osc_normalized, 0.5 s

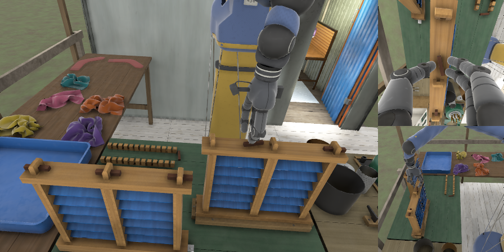R 903 -132 1207, -3 0 -100, -100 0 3, 24, tips 0 -23 176, 15 24 179, -15 22 178. Base. Camera 1442 -305 1613, -81 -2 -59, -5 100 4

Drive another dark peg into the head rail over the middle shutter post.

[0.005, 0.001, 0.027, 0.000, 0.002, 0.028, 0.70, 0.000, 0.000, 0.000, 0.000, 0.000, 0.000, 0.000, 0.000, 0.000, 0.000, 0.000, 0.000]
